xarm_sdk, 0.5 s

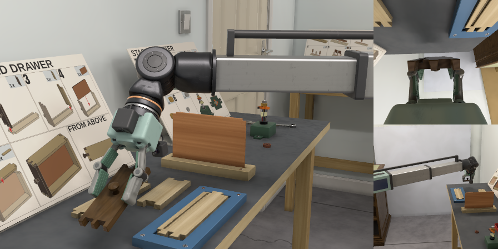R 866 560 84, -3 65 -76, -100 -4 1, 51. Camera 449 1099 354, 45 -86 -23, -88 -47 0
arm.set_servo_cartesian([865.5, 559.9, 83.9, 179.4, 40.5, -88.3])
arm.set_gripper_position(451)

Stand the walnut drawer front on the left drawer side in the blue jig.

arm.set_servo_cartesian([833.4, 554.0, 96.2, 179.5, 15.3, -88.7])
arm.set_gripper_position(365)
